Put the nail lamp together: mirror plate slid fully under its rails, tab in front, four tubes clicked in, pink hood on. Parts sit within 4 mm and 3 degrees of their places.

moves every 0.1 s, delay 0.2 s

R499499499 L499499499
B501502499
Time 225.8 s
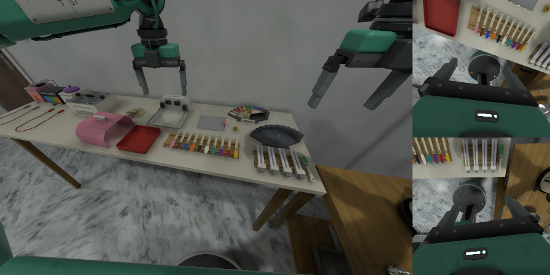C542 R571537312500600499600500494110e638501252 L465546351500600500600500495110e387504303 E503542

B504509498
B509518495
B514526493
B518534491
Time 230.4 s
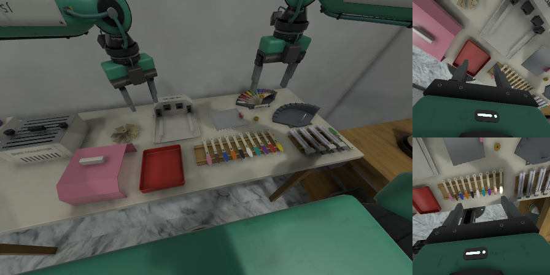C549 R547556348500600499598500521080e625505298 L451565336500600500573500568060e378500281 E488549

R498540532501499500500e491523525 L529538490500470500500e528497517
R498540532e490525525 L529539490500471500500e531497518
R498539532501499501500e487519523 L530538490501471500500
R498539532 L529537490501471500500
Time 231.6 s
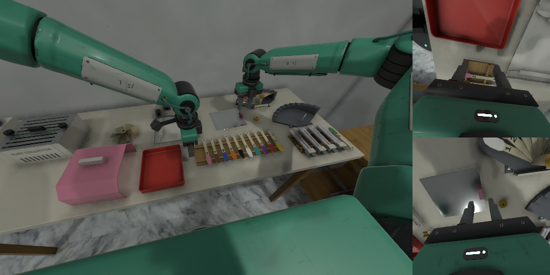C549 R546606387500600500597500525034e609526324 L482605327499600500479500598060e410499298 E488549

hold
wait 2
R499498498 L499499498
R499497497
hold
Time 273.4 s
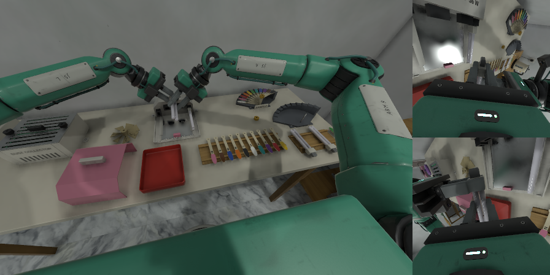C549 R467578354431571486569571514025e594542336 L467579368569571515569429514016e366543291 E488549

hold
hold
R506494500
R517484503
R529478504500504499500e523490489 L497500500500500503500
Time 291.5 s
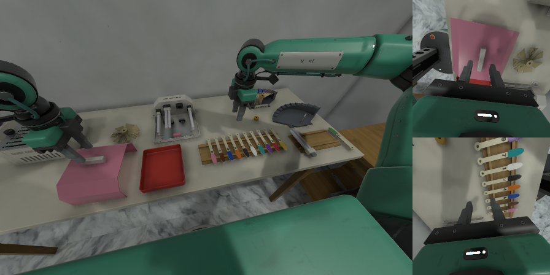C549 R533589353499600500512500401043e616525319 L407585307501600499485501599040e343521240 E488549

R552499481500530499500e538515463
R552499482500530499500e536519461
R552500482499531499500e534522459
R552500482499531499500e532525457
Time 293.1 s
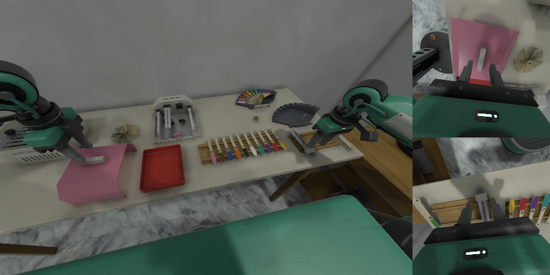C549 R604605328500600500402500480043e657564253 L406585307500600500485501599040e342521240 E488549

hold
hold
R499499499
R498499499
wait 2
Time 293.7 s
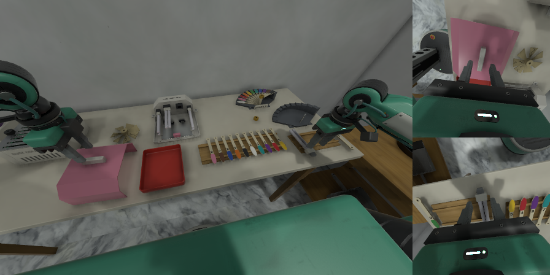C549 R604605328500600500402500480043e657564253 L406585307500600499485501599040e343521240 E488549

hold
R500509500
R501519500e499502500
R501522500e499503500
R500519500500500500500e500501500
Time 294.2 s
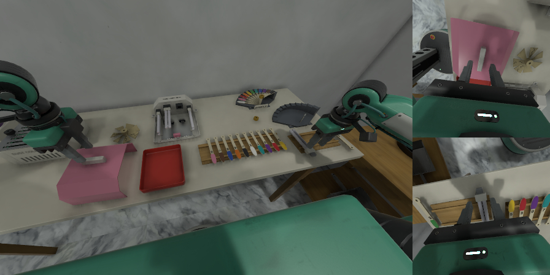C549 R604606328500600500402500480043e657564253 L406585307500600500485501599040e343521240 E488549

R500513499
R500508499
R500504499
hold
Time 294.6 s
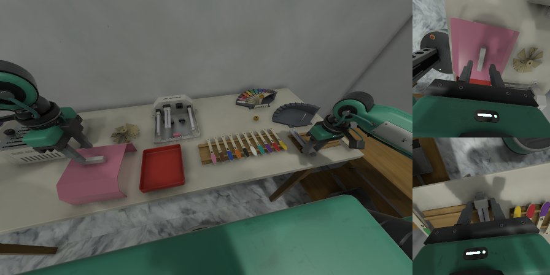C549 R604614328500600500402500480043e657565252 L406584307500600499485501599040e343521240 E488549

hold
R499499499500500500460
R499499499500500500460
R500499499500500500465
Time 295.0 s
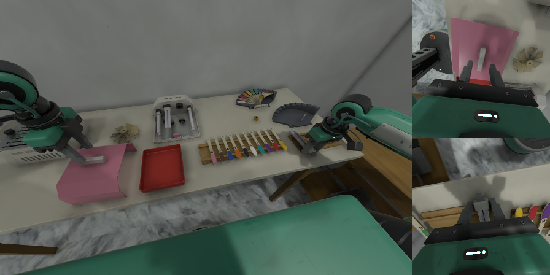C549 R604616328500600500402500480043e657565252 L406584307500600500485501599040e343521240 E488549

hold
hold
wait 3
R500486499 L500509499
R499472499 L501519499501500501500
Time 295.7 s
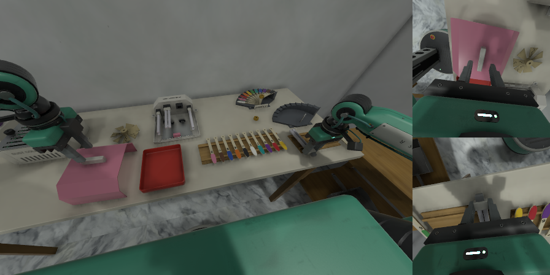C549 R604616328500600500402500480031e657565252 L406584307500600499485501599040e343521240 E488549

R497463500 L500522500
R495460501500498500500 L500519499e496515506
R487457503500492500500 L500514499
R477457506500485500500 L499509499500500500460
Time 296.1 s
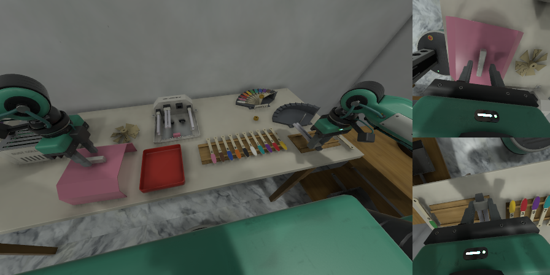C549 R604604328500600500402500479031e657564253 L407592307499600500485500599040e342523242 E488549

R465470511500477499500 L499504499
R455487515500471500500 L500502499
R451496517500468500500
R450499517500468501500e482466545
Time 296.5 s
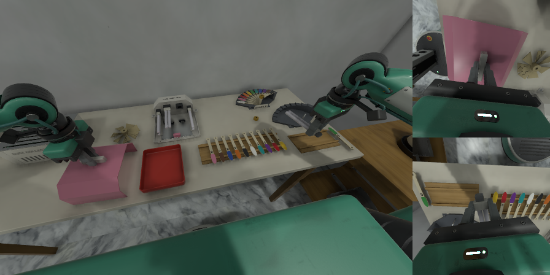C549 R593590332501600500411501454031e655556265 L407596307499600500485500599013e341527243 E488549

R450500516500468501500e478465544
R450499516501467501500e474468544
R450500516501467501500e470473544
R450500517500467501500e467476544
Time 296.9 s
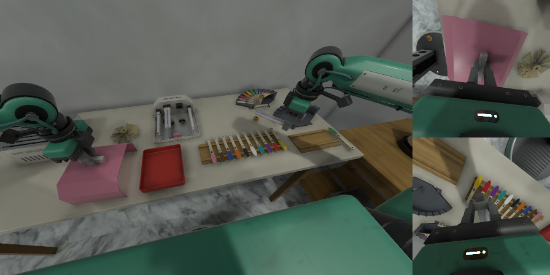C549 R572589340501600499443500418031e648541285 L407595307499600500485500599013e341527243 E488549

R450500517500467500500e464480543
R451499517500468501500e462483540
R451500516500468501500e459486538
R451500516501468501500
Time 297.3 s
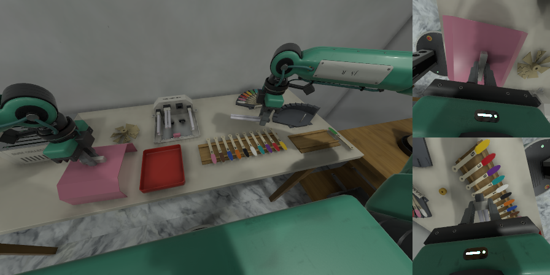C549 R550589347501600499488499401031e634530303 L407595307499600500485500599013e342527243 E488549

R450499516501467501500
R451499516500467500500
R451499516500468500500e455497529
R451500516500468501500e454498526
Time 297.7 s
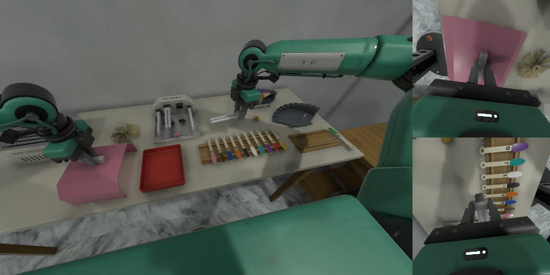C549 R529589355500600499536499407031e617525319 L407595307499600500485500599013e342527243 E488549

R451500516501468501500
R451500517501468501500
R451499516501467500500
R452499516500467500500
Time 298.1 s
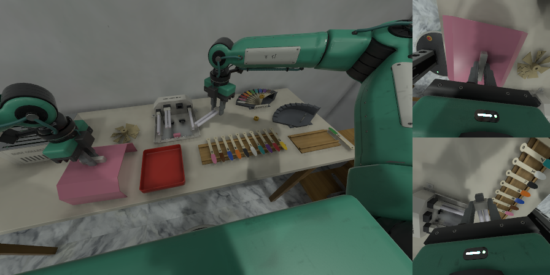C549 R508590363500600499575499434031e597524330 L407595307499600500485500599013e342527243 E488549

R453499516500468500500
R452501516500468501500e450508511
R455511515501470501500e451511509
R460521514501473500500
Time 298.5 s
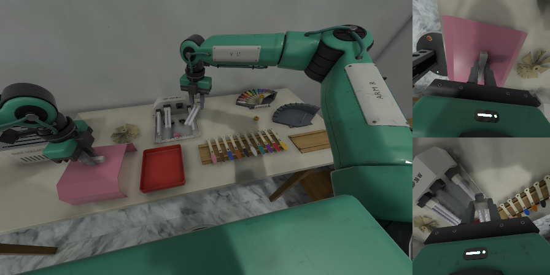C549 R487590370501600499597499477031e576528338 L407595307499600500485500599013e342527243 E488549

R468525511501478500500
R476522508501483501500
R488512504501491501500
R498503501500497500500
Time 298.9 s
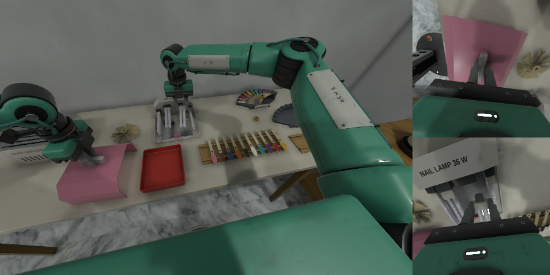C549 R471598376501600499599499514031e557534341 L407596307499600500485500599013e342527242 E488549

hold
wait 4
R502499500
hold
R502499499
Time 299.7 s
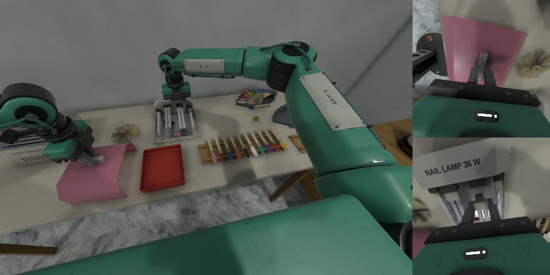C549 R469600377501600499598499519031e554536342 L407596307499600500485500599013e342527243 E488549

hold
hold
R501503501
R500507503
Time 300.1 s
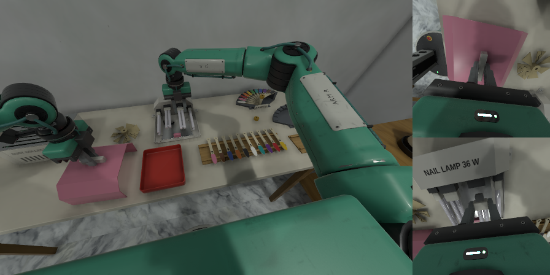C549 R470600377501600499598499519031e554536342 L407596307499600500485500599013e342527243 E488549

R500508503499500501500
R500506503
R499502504
R499500506
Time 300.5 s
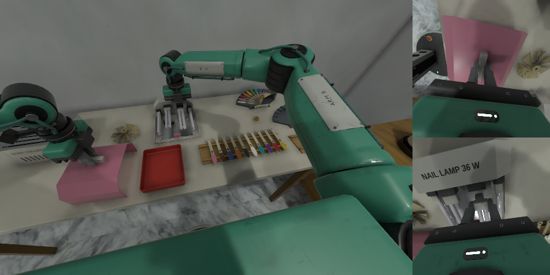C549 R469603378501600498598500519031e554538342 L407596307499600500485500599013e342527243 E488549

R499499508
R499499509
R499499506
hold
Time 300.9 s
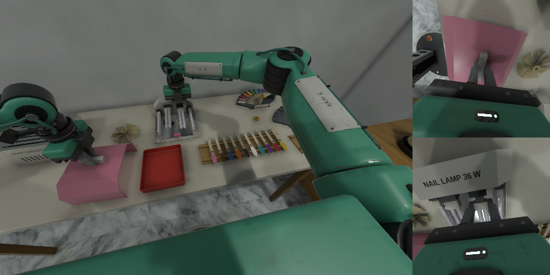C549 R469604381500600498598500519031e552539342 L407596307499600500485500599013e342527242 E488549

hold
hold
R501500504
R500500508499501500500
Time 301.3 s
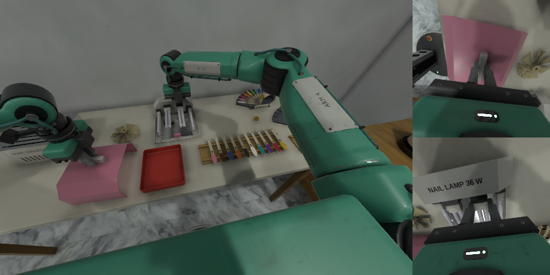C549 R468604383500600498598500519031e551540342 L407596307499600500485500599013e342527243 E488549

R499500511
R499500513
R499500513
R500500512
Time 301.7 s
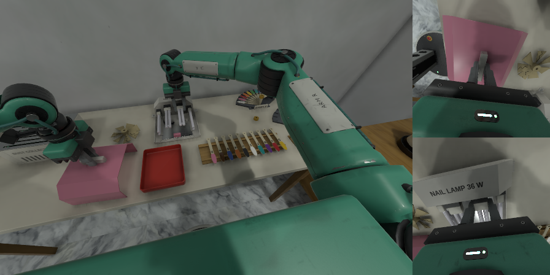C549 R468604385501600496598500519031e548541343 L407596307499600500485500599013e342527244 E488549

R501500507
R502500502
R502500499
R502500497
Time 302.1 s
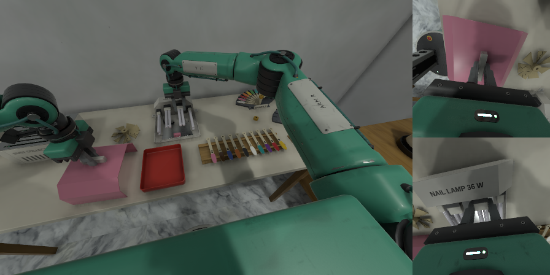C549 R468604385501600496598500519031e548541343 L407596307499600500485500599013e342527244 E488549

R502500496
hold
hold
hold
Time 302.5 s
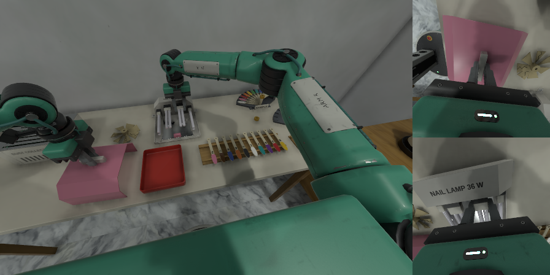C549 R468604384500600497598500519031e550540342 L407596307499600500485500599013e342527242 E488549

hold
R502500499 L501488499
R502500500501501500510 L501476498
R502500500501501500509 L502466499
L503462501
L507459506500504500500e508481505
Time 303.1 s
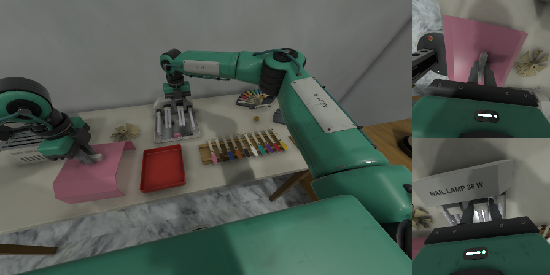C549 R468604384501600497598500519041e550540342 L407591306499600500485500599013e342526241 E488549

R500497500 L513458513500510500500e512476514
R501483499 L520462521500515500500e517475525
R503468499 L526470527500519500500e521477534
R511458498 L531483532500524500500e524481541
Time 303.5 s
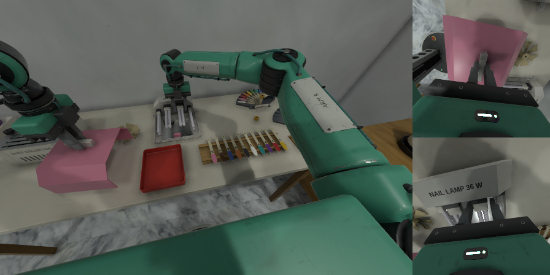C549 R468604384501600498598500518040e550540342 L410574310500600500492500600013e345518243 E488549

R519455497 L534494536500527500500e526487546
R530458496 L536499538500527500500e528493547
R539462495501500500500 L536499538501527500500e529496545
R544464495 L536499538501527500500e531499544
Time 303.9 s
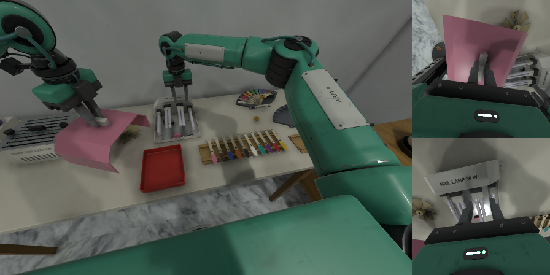C549 R472588384500600498598500518040e554532341 L422566323500600500526500597013e355510259 E488549

R544464494 L536499537501527500500e532501543
R543465494500500500500 L535499538500527500500e533504541
R542466495 L534499538500527500500e535505539
R536472496500500500500 L534499538501527500500e537507537
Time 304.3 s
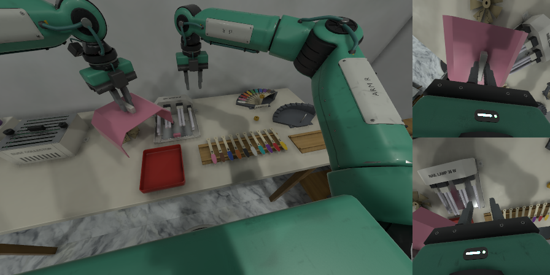C549 R489572381500600499598500518040e570524338 L437566340500600500562500578013e368509278 E488549

R527478496 L534499538501527500500e538509535
R515487497 L533499537501527500500e540511534
R505495498 L531501535501525500500e538512530
L521510524501517500500e527512522
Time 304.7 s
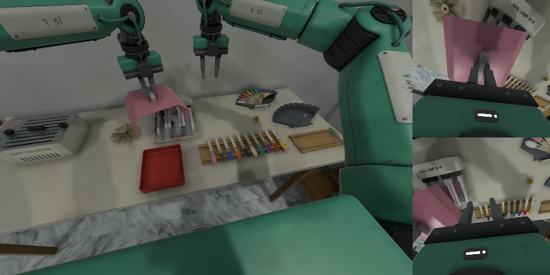C549 R504560380500600500598500518040e583519333 L451566356500600500588500547013e384511293 E488549

L510518512501509500500e513513513
L502513503500504500500e504509506
hold
L500499499
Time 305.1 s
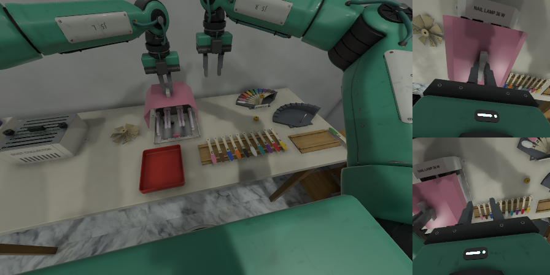C549 R506559379500600499598500518040e584518332 L461570367499600501598500522013e395516302 E488549

hold
hold
hold
R498499498 L498498499
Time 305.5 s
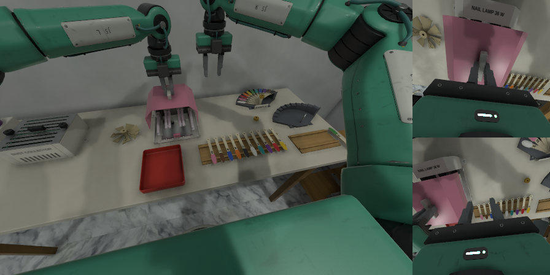C549 R505559379500600499598500518040e584518333 L462572368499600500598501520013e395516303 E488549

L498498498
hold
hold
L500499499
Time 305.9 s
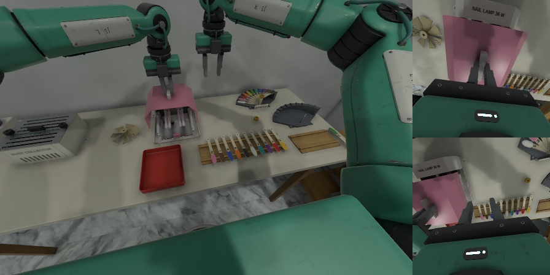C549 R505559379500600499598500518040e583518333 L461572368499600500598501521013e395516302 E488549

hold
L500504499501500500500
L499513499
L499523499
R499499499 L499530501
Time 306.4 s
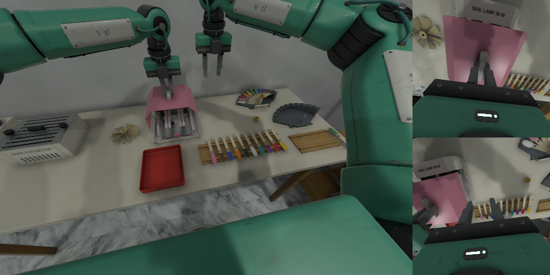C549 R505559379500600499598500518040e583518333 L461573368499600501598500521013e395517302 E488549

L499530502501500499500
L499526502
L499520502
L500514501
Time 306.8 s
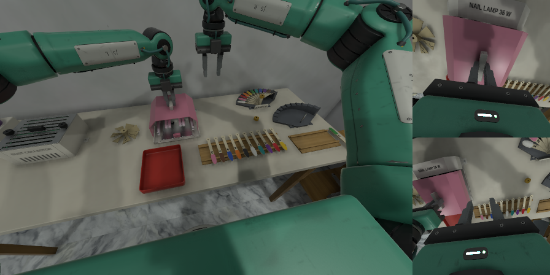C549 R505559379500600499598500518040e583518333 L461586368500600502598500521013e393523304 E488549

L500511500
L499508500
L499505499e503501502
hold
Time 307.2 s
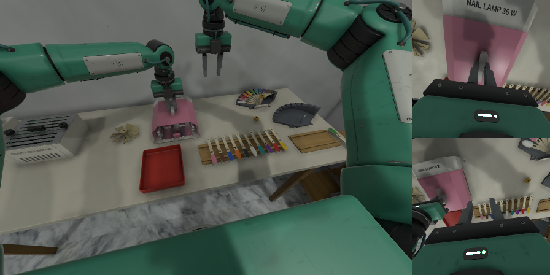C549 R505559379500600499598500518040e583518333 L461593369500600501598500521013e393527306 E488549

hold
L500499499
hold
hold
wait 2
